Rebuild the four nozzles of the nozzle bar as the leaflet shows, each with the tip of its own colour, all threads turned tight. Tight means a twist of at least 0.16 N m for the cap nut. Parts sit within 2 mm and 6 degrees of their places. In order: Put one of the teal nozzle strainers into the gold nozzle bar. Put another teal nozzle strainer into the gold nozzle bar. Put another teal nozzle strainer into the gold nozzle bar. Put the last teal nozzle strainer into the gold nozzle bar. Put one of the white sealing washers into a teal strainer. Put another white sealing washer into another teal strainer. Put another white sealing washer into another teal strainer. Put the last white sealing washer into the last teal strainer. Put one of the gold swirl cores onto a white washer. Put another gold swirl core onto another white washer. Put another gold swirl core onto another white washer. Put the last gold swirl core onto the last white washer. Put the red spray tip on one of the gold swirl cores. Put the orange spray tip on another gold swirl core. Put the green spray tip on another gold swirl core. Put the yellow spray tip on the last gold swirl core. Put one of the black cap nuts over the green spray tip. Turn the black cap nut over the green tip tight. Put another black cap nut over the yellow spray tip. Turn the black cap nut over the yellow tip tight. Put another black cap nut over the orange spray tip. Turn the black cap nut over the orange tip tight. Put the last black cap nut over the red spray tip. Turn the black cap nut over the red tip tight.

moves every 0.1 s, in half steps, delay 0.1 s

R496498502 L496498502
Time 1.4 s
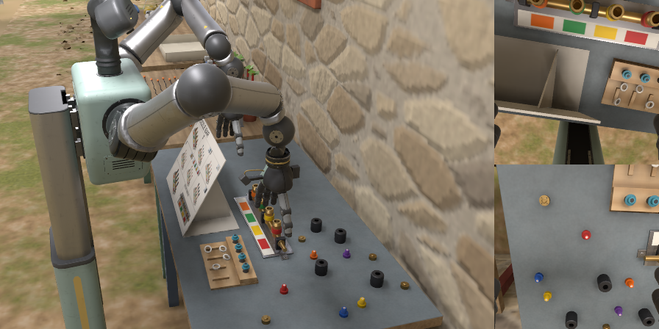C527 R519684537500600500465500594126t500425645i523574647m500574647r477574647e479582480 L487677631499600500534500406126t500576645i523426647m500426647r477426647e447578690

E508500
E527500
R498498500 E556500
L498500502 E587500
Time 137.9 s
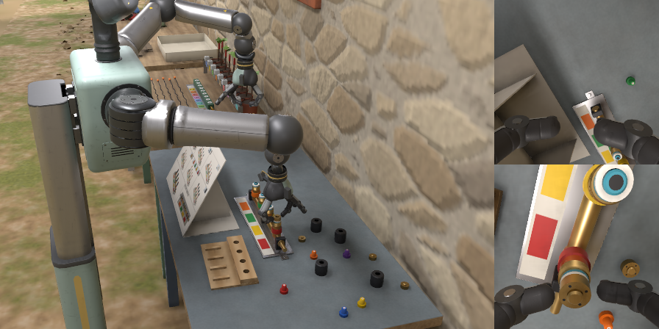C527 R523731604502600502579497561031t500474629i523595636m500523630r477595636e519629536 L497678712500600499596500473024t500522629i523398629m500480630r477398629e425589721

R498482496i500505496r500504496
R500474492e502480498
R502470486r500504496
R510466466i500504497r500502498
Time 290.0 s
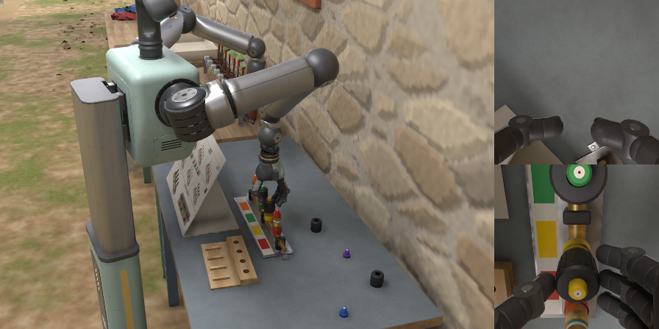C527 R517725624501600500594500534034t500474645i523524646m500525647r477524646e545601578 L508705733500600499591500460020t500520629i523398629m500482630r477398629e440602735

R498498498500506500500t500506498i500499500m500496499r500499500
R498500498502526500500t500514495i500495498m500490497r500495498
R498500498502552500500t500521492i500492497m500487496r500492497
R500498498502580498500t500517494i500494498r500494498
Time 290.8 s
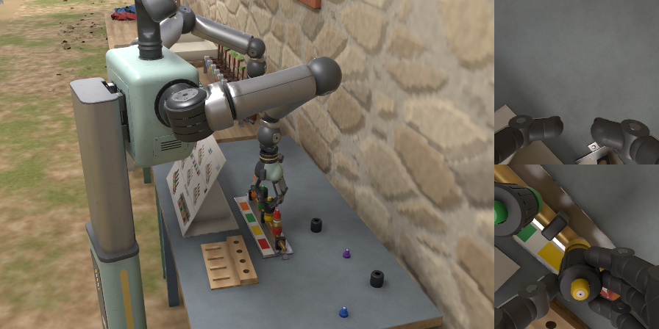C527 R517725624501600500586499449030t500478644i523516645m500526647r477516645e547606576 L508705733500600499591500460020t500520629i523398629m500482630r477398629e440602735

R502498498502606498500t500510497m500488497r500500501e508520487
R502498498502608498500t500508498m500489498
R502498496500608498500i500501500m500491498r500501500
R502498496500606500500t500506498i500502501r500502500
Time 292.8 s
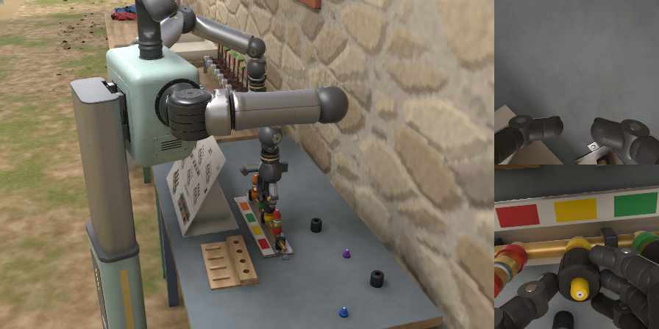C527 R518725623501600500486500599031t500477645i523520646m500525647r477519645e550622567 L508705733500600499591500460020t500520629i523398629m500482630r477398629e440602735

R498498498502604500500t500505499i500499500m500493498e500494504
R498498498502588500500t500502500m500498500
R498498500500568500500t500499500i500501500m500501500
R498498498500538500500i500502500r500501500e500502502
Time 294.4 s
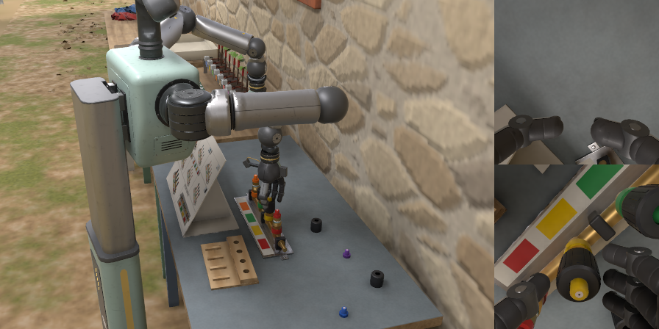C527 R518725623501600500535500594044t500468645i523530647m500530647r477529646e550622567 L508705733500600499591500460020t500520629i523398629m500482630r477398629e440602735

R500498498500396500500
R500498498498394502500
R500500498498394502500e497476512
R502498498500394500500
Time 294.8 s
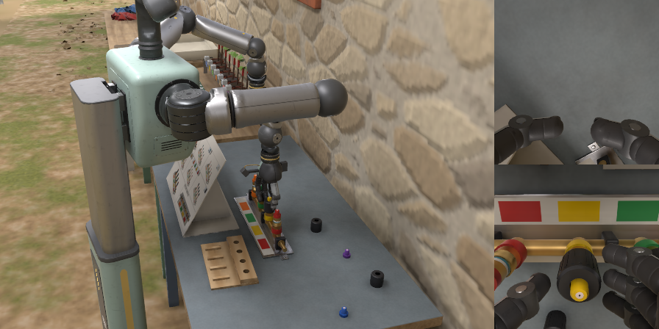C527 R518725623500600499458501591044t500469645i523530647m500530647r477529646e550618569 L508705733500600499591500460020t500520629i523398629m500482630r477398629e440602735

R500498498500394500500
R500500498500394502500
R500500498498394502500e494476513
R500498498498392500500
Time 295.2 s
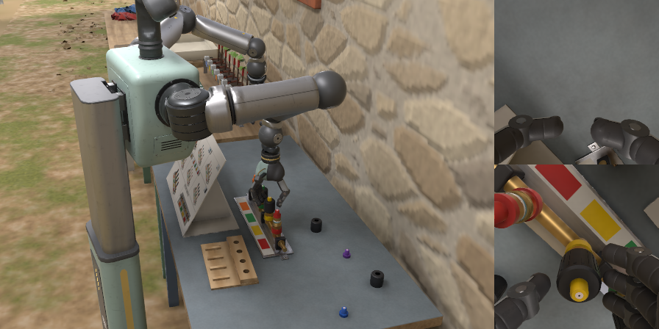C527 R518725624500600500405500532044t500469645i523530647m500530647r477529646e549613571 L508705733500600499591500460020t500520629i523398629m500482630r477398629e440602735

R498498500500394500500
R498498500500394502500e492478513
R498498498500394502500
R498498498500392500500
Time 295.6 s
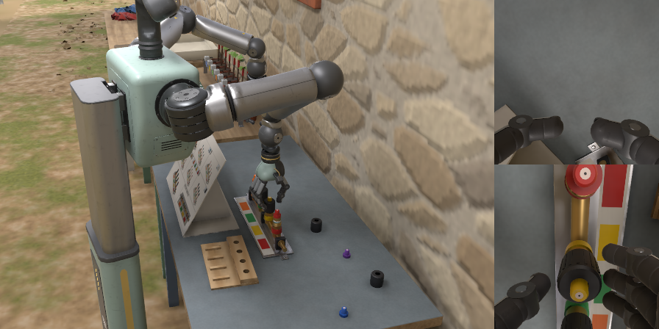C527 R518725624501600500411500454044t500469645i523530647m500530647r477529646e548607574 L508705733500600499591500460020t500520629i523398629m500482630r477398629e440602735

R496500498500394500500e497500506
R498498498498394500500
R498498498498392502500
R496498498500392502500e502504496
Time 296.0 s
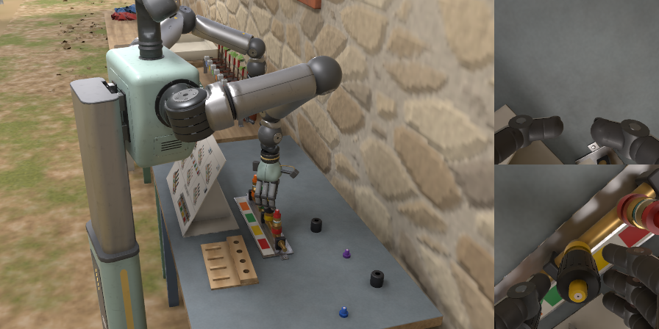C527 R518725624501600500472500404044t500469645i523530647m500530647r477529646e546605576 L508705733500600499591500460020t500520629i523398629m500482630r477398629e440602735

R496500498500394502500
R499500496500400500500e497500506
R498498498500418500500e502508498
R496498498500438500500
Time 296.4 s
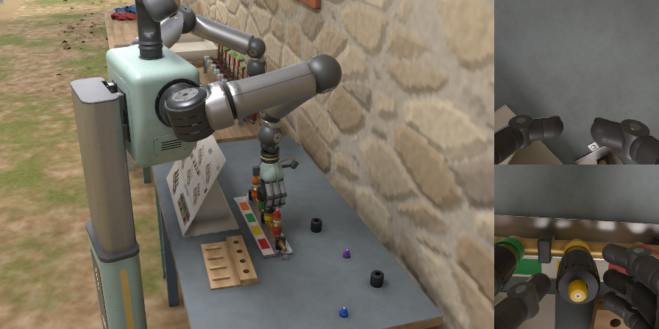C527 R517725624501600500546500411044t500469645i523530647m500530647r477529646e546604576 L508705733500600499591500460020t500520629i523398629m500482630r477398629e440602735

R499500496500468500500
R500498496500490500500
R498498498
Rt500503500i500497500m500497500r500498500
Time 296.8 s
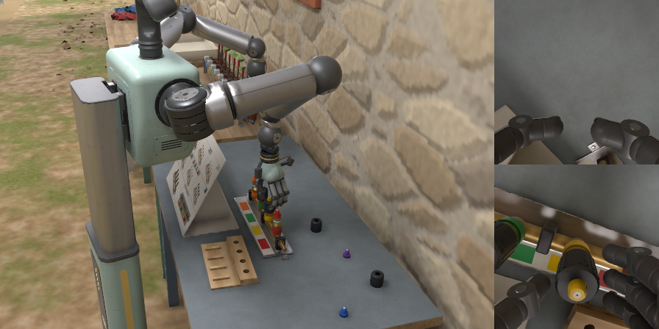C527 R517725624501600500564500423044t500469645i523530647m500530647r477529646e546605576 L508705733500600499591500460020t500520629i523398629m500482630r477398629e440602735

Rt500506500i500493500m500493500r500494500
Rt500510500i500490500m500490500r500491500
Rt500511500i500489500m500489500r500489500
Rt500504499i500499499m500498499r500500499
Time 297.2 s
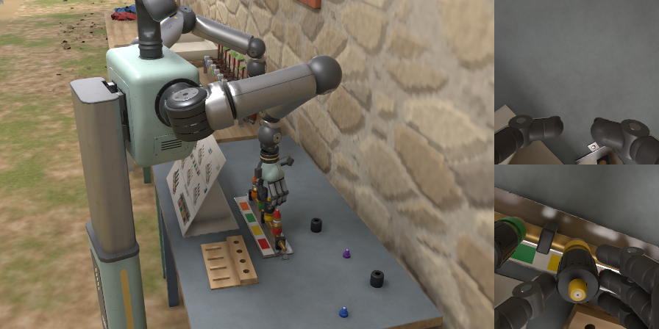C527 R517725624501600500564500423033t500474645i523523647m500525647r477523647e546605576 L508705733500600499591500460020t500520629i523398629m500482630r477398629e440602735

Rt500511495i500497498m500494497r500498498
Rt500520491i500494497m500488495r500495497
Rt500523489i500491496m500485495r500491497
Rt500524490i500490497m500481495r500490498
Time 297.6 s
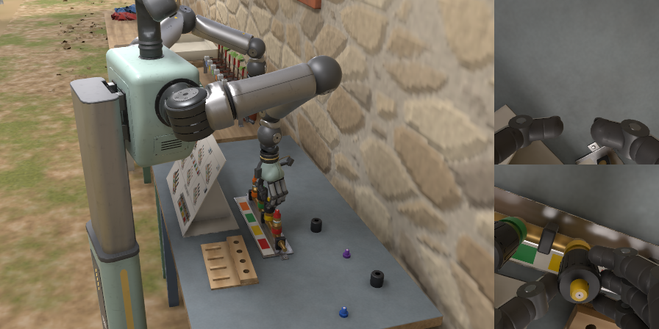C527 R517725624501600500564500423031t500478644i523517645m500526647r477518644e546605576 L508705733500600499591500460020t500520629i523398629m500482630r477398629e440602735

Ri500493498
Rm500478494r500495499
Rm500476493
hold
R503498494500508500500
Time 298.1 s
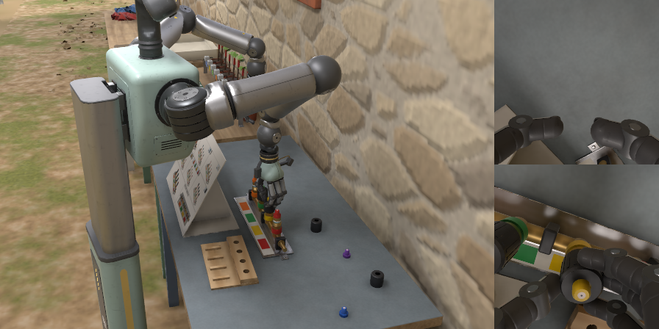C527 R517725625501600500564500423030t500479644i523510643m500527647r477512643e546605576 L508705733500600499591500460020t500520629i523398629m500482630r477398629e440602735

R503498494500530500500
R503498494500556500500
R503498494502582498500
R503498494502600498500
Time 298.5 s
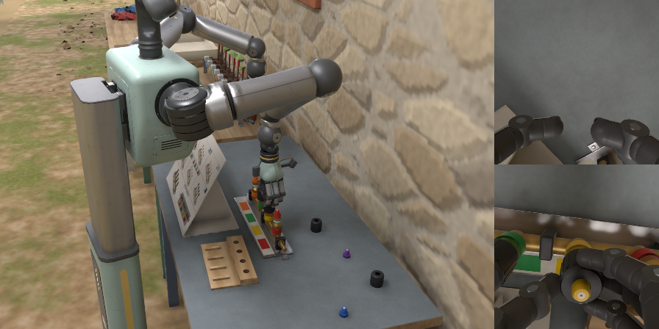C527 R517725625501600500538499407030t500480644i523510643m500527647r477512643e547607576 L508705733500600499591500460020t500520629i523398629m500482630r477398629e440602735

R503498494502606500500
R501498494502608500500
R501496494500606498500e505520489
R499496494500606498500
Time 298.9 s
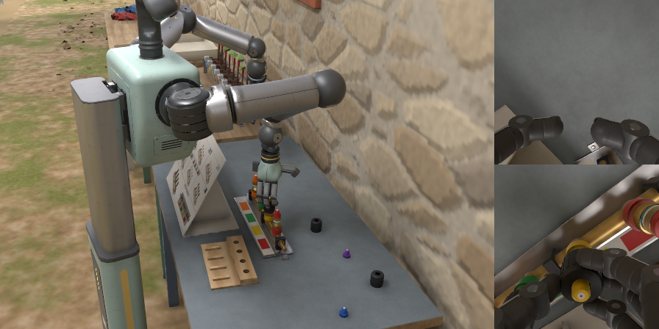C527 R518725625500600500461500408030t500480644i523509643m500527647r477511643e549612572 L508705733500600499591500460020t500520629i523398629m500482630r477398629e440602735

R499498494502606498500
R499498494502606498500e506520485
R497496494502604498500
R497496496502596498500
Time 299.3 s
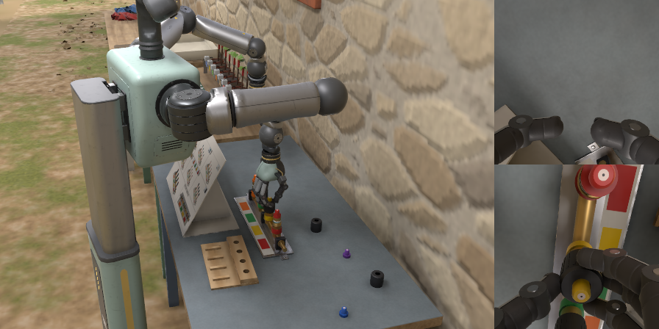C527 R518725624501600500407500463030t500480644i523510643m500527647r477511643e550617569 L509705733500600499591500460020t500520629i523398629m500482630r477398629e440602735

R497496496502584500500
R496496498502572500500e500510496 Le510502497
R496496498500560498500
R496496498500554498500
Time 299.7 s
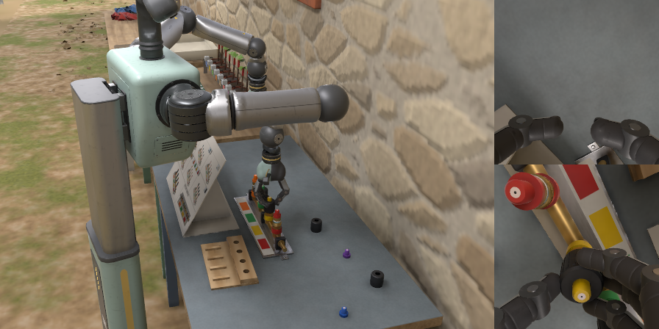C527 R518725623500600500402500521030t500479644i523509643m500527647r477511643e550620567 L509705733500600499591500460020t500520629i523398629m500482630r477398629e440602735

R496496500500552498500
R496496500502552498500
R496496500502552498500
R496496500500548498500
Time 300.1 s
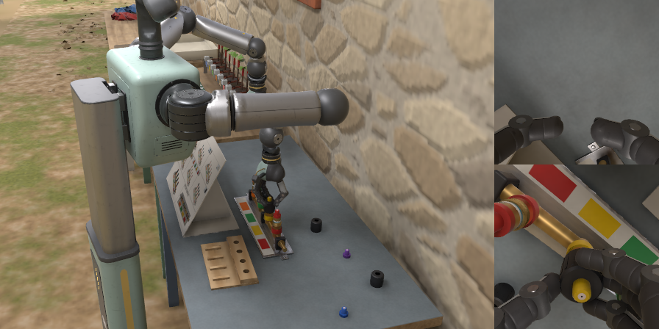C527 R518726623500600500417500556029t500480644i523508642m500526647r477511643e551623566 L508705733500600499591500460020t500520629i523398629m500482630r477398629e440602735

R496496501500536498500t500520492i500501501m500477493
R496496501500524500500e500500502
R498498498500498500500
hold
